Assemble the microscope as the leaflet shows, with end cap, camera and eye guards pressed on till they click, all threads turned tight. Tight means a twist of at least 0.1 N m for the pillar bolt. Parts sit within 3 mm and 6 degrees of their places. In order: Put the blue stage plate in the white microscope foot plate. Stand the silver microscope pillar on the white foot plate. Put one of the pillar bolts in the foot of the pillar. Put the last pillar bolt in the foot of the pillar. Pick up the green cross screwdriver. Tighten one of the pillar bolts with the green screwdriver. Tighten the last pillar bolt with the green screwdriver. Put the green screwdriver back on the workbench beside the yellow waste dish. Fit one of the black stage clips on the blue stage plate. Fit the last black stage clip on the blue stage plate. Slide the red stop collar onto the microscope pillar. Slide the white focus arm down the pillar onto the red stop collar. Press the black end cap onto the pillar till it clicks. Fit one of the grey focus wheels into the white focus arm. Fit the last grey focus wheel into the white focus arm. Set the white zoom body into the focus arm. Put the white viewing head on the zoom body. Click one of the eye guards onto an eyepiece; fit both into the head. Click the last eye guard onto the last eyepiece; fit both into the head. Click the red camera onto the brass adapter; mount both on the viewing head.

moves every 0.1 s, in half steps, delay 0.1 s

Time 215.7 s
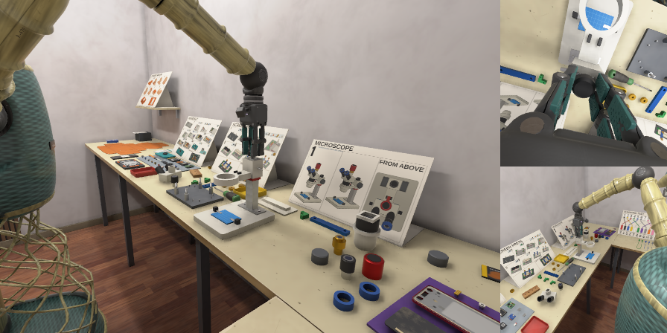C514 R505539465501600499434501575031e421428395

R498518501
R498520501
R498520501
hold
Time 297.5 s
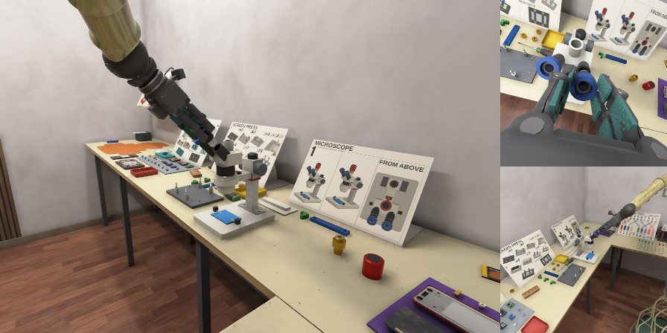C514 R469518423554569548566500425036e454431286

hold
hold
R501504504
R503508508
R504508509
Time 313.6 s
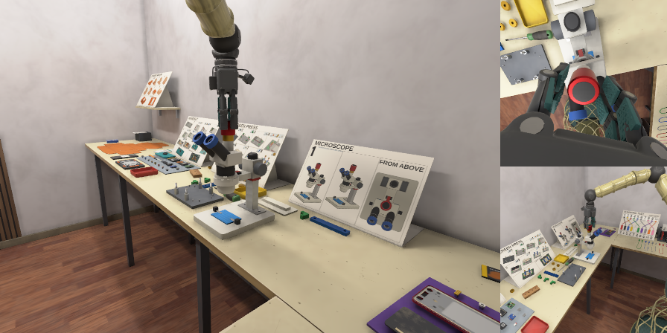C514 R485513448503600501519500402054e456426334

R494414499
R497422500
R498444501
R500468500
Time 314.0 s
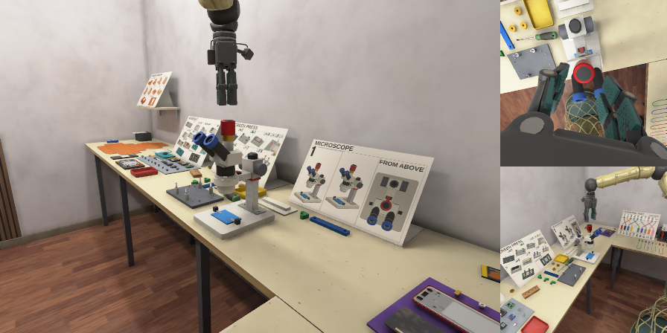C514 R485497448503600501519500402054e452421333

R500488500
R500498500
hold
R498500501
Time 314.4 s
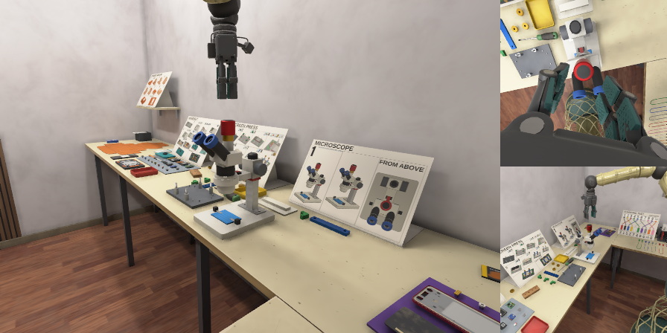C514 R485494448503600501520500402054e451420332

hold
hold
hold
hold
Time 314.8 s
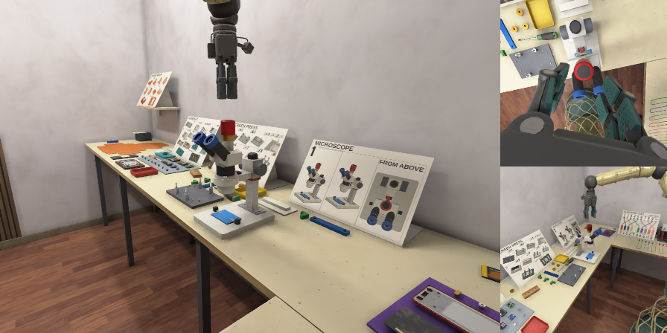C514 R485494448503600501520500402054e451420333

hold
hold
hold
hold
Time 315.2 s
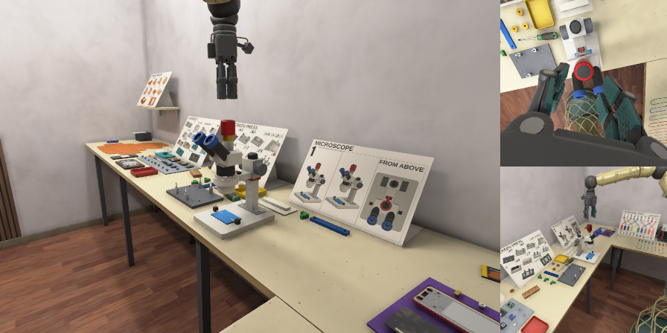C514 R485494448503600501520500402054e451420333

done
